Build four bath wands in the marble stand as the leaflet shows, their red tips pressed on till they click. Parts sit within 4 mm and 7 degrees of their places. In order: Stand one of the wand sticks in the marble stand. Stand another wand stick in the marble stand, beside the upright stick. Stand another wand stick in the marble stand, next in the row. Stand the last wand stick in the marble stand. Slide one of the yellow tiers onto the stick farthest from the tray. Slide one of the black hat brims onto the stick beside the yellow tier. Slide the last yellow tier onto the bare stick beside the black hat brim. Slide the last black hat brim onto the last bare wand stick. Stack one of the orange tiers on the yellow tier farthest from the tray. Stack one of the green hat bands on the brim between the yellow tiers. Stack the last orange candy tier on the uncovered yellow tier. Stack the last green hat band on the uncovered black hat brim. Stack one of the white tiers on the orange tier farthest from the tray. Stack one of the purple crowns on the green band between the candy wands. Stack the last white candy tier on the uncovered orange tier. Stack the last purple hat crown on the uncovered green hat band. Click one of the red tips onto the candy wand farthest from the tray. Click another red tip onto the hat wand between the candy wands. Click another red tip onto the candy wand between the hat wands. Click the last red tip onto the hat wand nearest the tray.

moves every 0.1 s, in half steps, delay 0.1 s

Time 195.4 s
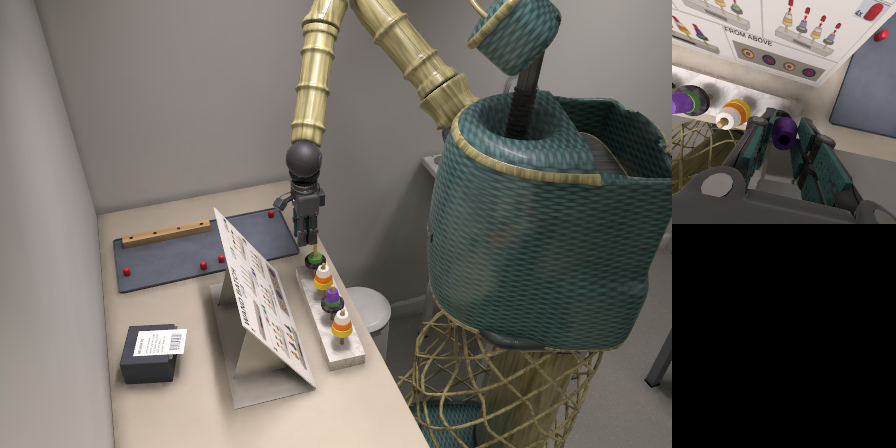C538 R484751555500600501470499595030e504610639

R503500497
hold
hold
R514504508
R523508515
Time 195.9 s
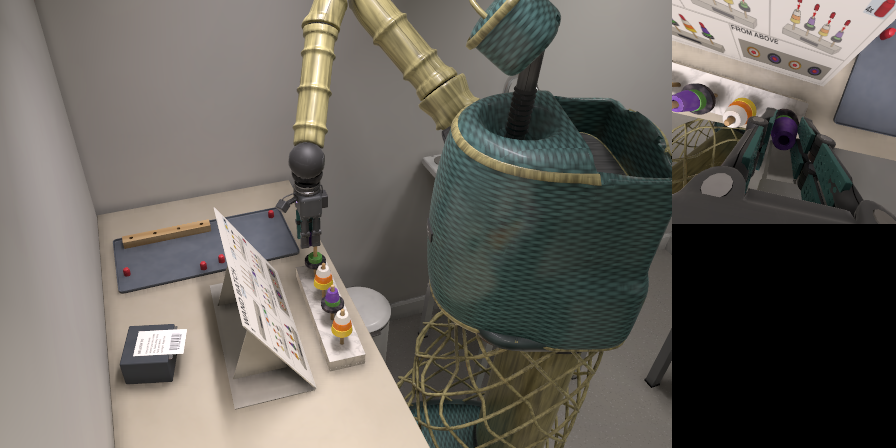C538 R485751555500600500470500596030e504610639

R520512512
R511514506
R503518501
R500522500e483514496
R500534500e475520491
